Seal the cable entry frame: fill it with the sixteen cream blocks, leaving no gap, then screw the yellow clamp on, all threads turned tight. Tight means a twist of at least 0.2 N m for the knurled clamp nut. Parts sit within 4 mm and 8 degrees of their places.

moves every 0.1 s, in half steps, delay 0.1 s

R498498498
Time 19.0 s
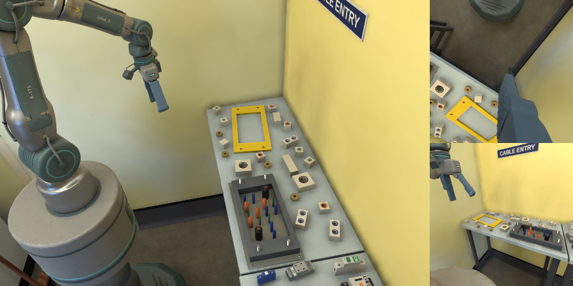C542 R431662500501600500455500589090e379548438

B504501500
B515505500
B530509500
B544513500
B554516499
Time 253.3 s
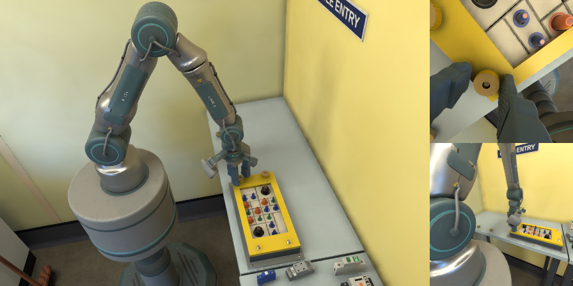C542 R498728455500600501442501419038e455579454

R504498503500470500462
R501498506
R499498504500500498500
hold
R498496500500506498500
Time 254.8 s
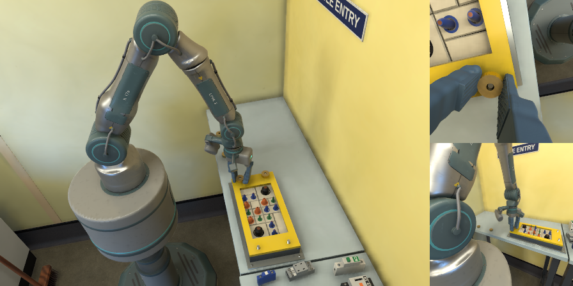C542 R498729460501600500418501557026e455579457

R507496507500624500500
R509496507500626500500
R508496503500626502500
R510496501500626502500
R510496497500624500500
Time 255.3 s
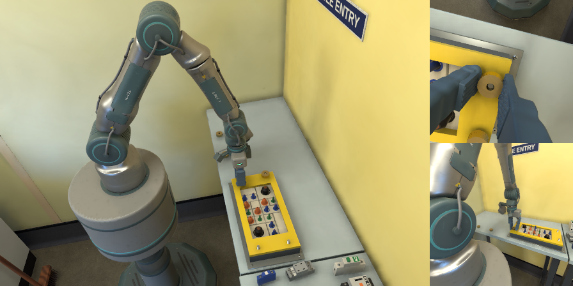C542 R501729461501600500514500599026e457580458

R507496495500624500500
R507496493500626500500
R505496491500626500500
R503496490500626500500
R500496488500624500500
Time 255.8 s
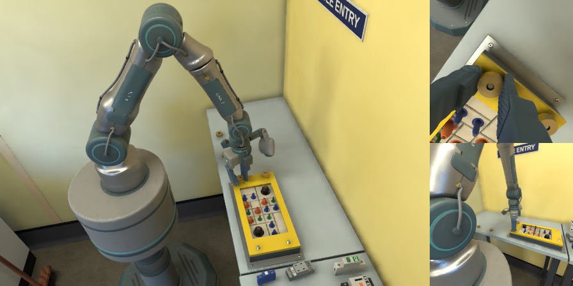C542 R504729459501600500591500542026e458581457

R497496488500624500500
R495496489500626500500
R491496489500626500500
R489496491500622500500
R489496493500606500500
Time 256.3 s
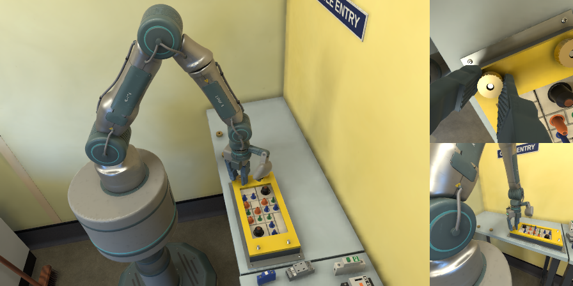C542 R503729456501600500571500430026e458581455

R489496495500586500500
R492496499500560500500
R494496499500538500500
R496496501500518500500
hold
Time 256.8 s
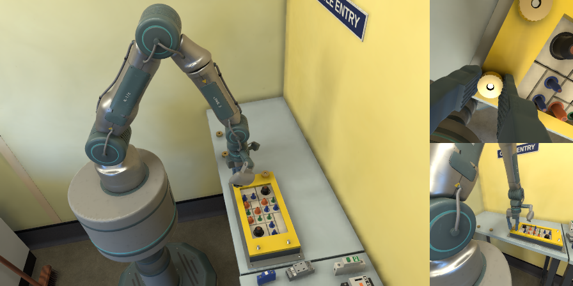C542 R501729455501600500530500405026e457580454

hold
R498496502500500500512
hold
hold
hold
hold
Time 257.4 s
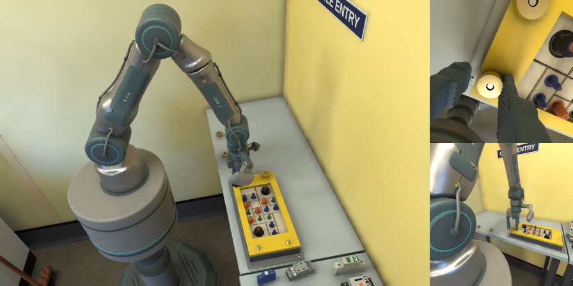C542 R501729455501600500529500404038e457580454

hold
R498496500500498500500
R502496498500484500500
R505496495500462500500
R508496499500426500500
R511496507500396500500
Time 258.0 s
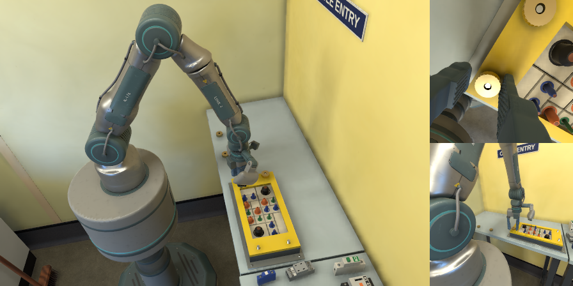C542 R503728454501600500554500416038e457581454

R510498515500380500500
R506498519500376500500
R503498520500376500500
R500496518502376498500
R496498519502376500500
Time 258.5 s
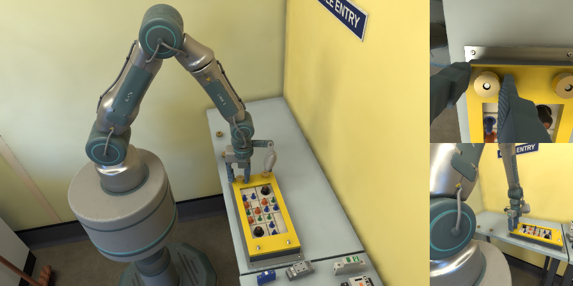C542 R505728458500600500600500498038e458581456

R490496519500376500500
R486498518500376500500
R485496512502384500500
R486498504502424500500
R489498495500470500462
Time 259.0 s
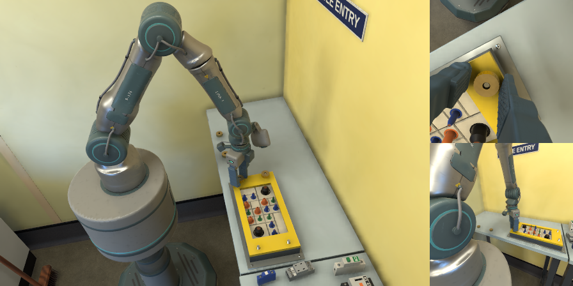C542 R503728462500600500548500588038e457580458

R493500495500496500500
hold
hold
hold
hold
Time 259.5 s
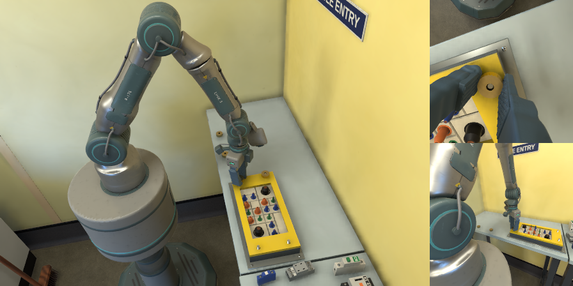C542 R502728461501600500547499588026e457580458

R498498500500504500500
R500498498500528500500
R503498496500556500500
R505498493500582500500
R505498491500600500500
R503498490500608500500
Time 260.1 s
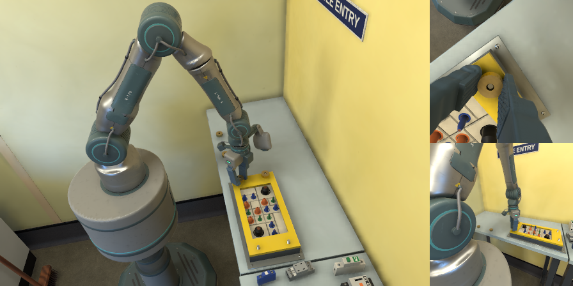C542 R503728460501600500580499560026e458581457

R500498488500606500500
R499498490500594500500
R497498490500580500500
R495498493500558500500
R496498497500538500500
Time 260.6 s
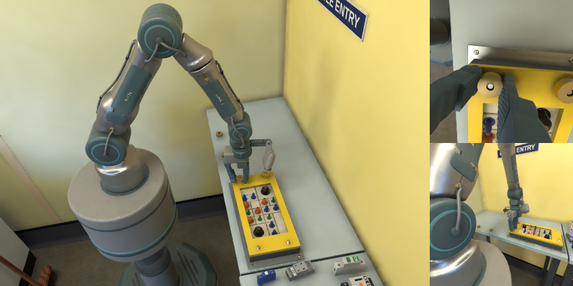C542 R504728458501600500598499481026e458581456

R496498499500518500500
hold
hold
R496498499500522500500
R493498495500548500500
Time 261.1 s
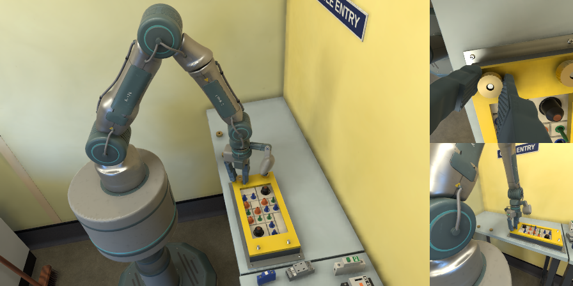C542 R504728457501600500595499469026e458581456

R491498493500576500500
R489498491500594500500
R489498493500588500500
R489498495500568502500
R492498497500542502500
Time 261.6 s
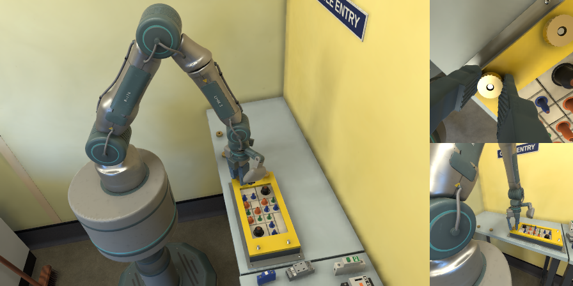C542 R503728456502600500561499421027e457580455

hold
hold
hold
R496498502500506500510
R496498502500506500509
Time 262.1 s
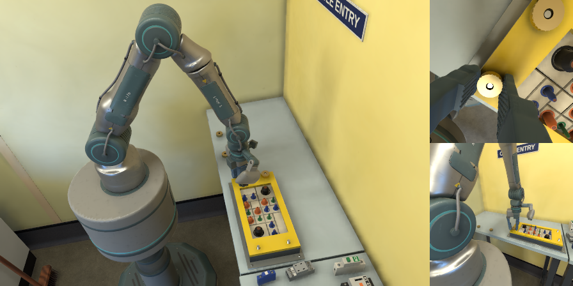C542 R502728455501600500548499412028e457580454

hold
hold
hold
hold
R496494501
R496490499
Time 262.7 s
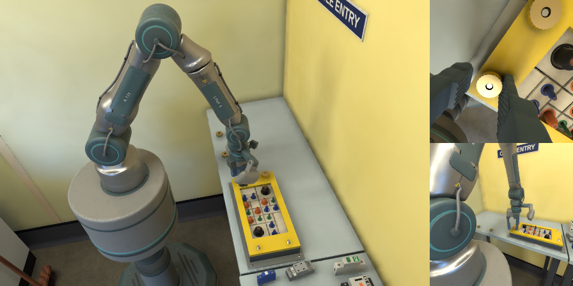C542 R502728455501600500545499411037e457580454

R498480500
R498474502500498500500
R497470510500486500500
R493470523500472500503
R485472544500448500500
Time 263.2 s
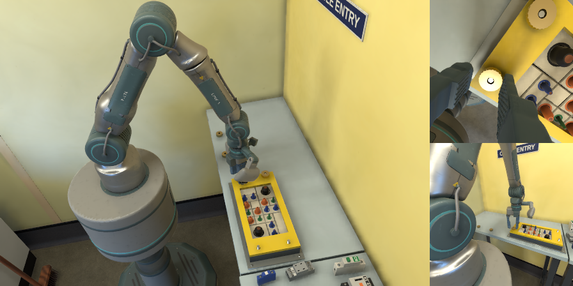C542 R502724455501600500551500414037e452577455

R479482559500424500500
R478496563500408500500
R480498563500400500500
R480498563502396500500
R480498561502396500500
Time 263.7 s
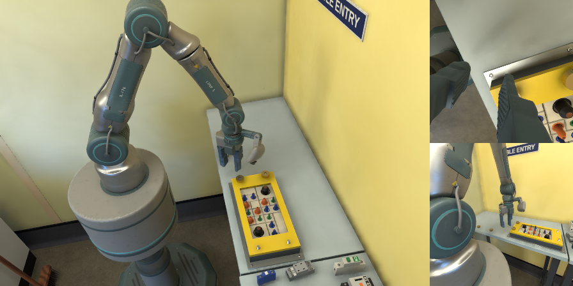C542 R497721471501600499595499470040e448575463

R479498557502396500500
R481498555500396500500
R481498555500396500500
R481498557500396500500
R481498557502396502500
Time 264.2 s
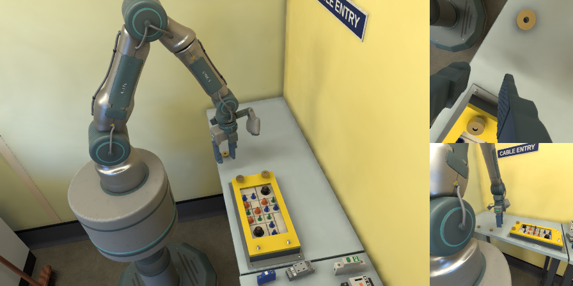C542 R493721485501600499581499559040e446575471

R481498559502396502500
R480502561502396500500
R478506563502398500500
R479516559502408500500
R484526550500422500500
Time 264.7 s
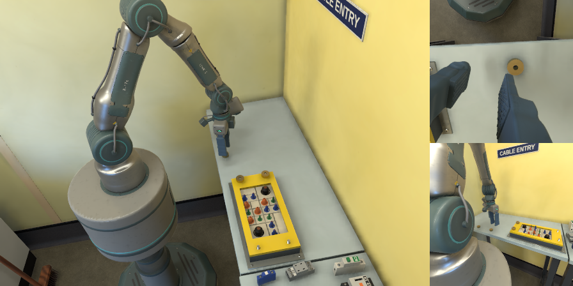C542 R488722501501600500502500600040e445577479

R488534536500446500500
R491534523502470502500
R493520511502488502500
R496506502
hold
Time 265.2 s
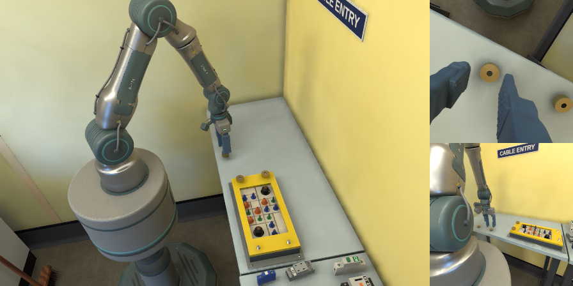C542 R485730508500600500468500595040e449581485

hold
hold
hold
R500498498
R499498496
hold
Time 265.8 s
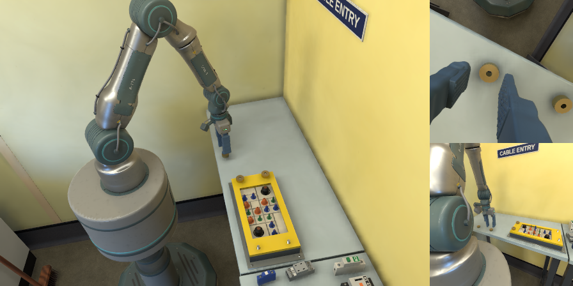C542 R486730508500600500468500595040e449581485

hold
hold
R500514498
R500530498
R500538498
R498532500
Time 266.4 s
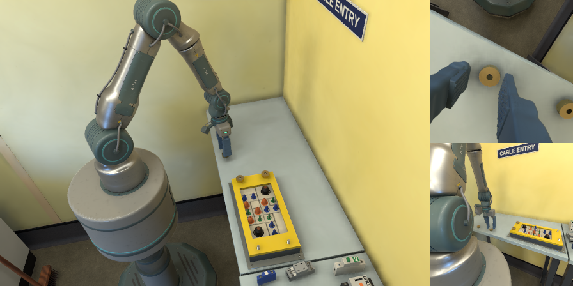C542 R486735508500600500468500595040e452584487

R498524498
R498518498
R499512496
R499508494500500498460
hold
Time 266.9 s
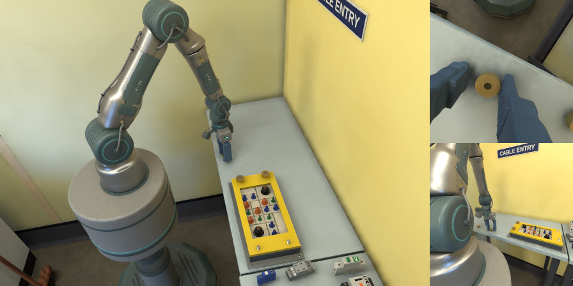C542 R486740507501600500468500595040e456587489

hold
hold
hold
hold
hold
hold
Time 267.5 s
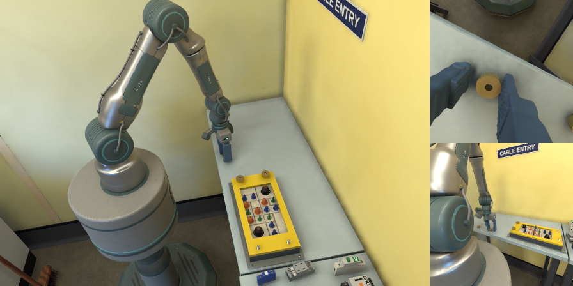C542 R486740507501600500468500595029e456587489

R500494498
R500474498500498500500
R499450496500496500500
R501422490500484500500
R503408473500470500500
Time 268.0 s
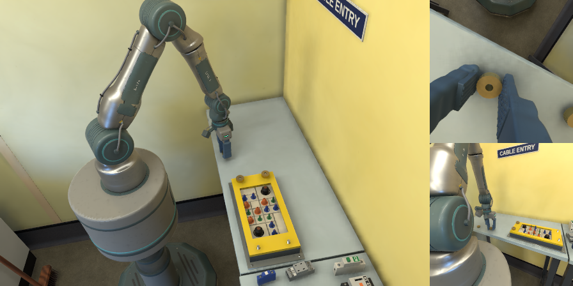C542 R486734507501600500466500594028e450582485

R510422438500458502500
R516452403500452502500
R521480380500446500500
R520492374498440500500
R520498374498436498500
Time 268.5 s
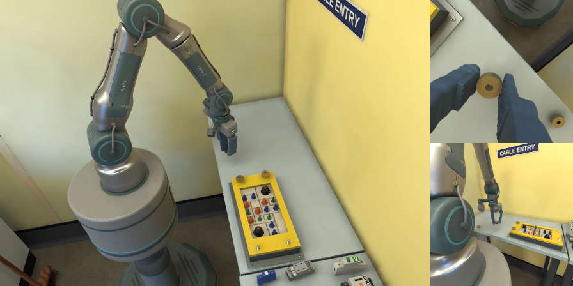C542 R490720486501600502431499572028e444574468

R520500374496434499500
R520500374496434499500
R518498375496432501500
R518498375498430500500
R520500374498430500500
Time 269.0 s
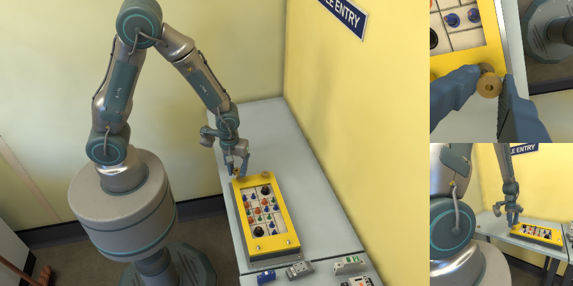C542 R496720454500600501402500521028e447574452

R520500374498432498500
R520500374496434499500
R520498374496436499500
R520498374498438498500
R520500374498442498500
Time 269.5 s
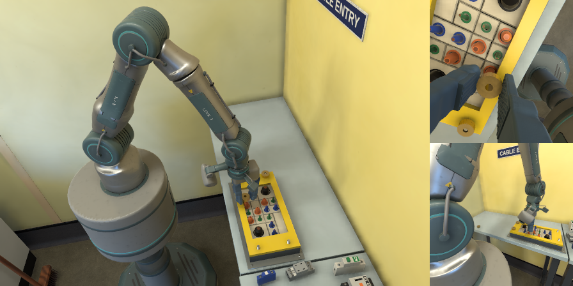C542 R501720422500600501407501463028e450578436

R520500374498446498500
R519502381496454501500
R516506391496462501500
R513512414498478498500
R510518438498490498500
